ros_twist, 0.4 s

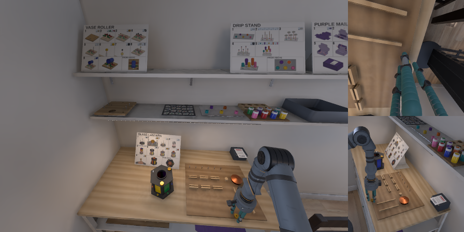R 403 -201 33, -1 0 -100, -60 -80 0, 40. Base. Camera 32 173 916, 88 5 -47, 5 -100 0

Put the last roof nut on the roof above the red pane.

twist: {linear: {x: 0.001, y: -0.001, z: -0.012}, angular: {x: 0.00, y: 0.00, z: 0.01}}
gripper: {position: 0.014}
cmd_vel: {linear: {x: 0.000, y: 0.000}, angular: {z: 0.000}}
